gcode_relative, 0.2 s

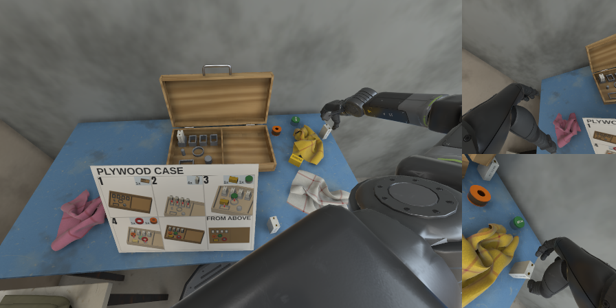R 363 -719 92, -8 -30 -95, 97 -26 0, 51, tips 15 15 124, 24 81 125, 6 81 125, -10 40 66, -21 39 59. L 454 194 496, 0 0 -100, -100 0 0, 96, tips 15 12 123, 21 -106 124, 4 -106 125, -13 -107 122, -28 -104 102. Base. Head -30 52. Camera 61 -40 647, 52 -31 -79, -50 -87 0

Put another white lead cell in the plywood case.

T1 G91 G1 X0.5 Y0.9 Z-11.5 A0.1 B0.0 C-0.3 S51.5
T1 M100 (thumb) -0.5 -1.7 0.0
T1 M100 (ring) -1.0 -0.1 0.6
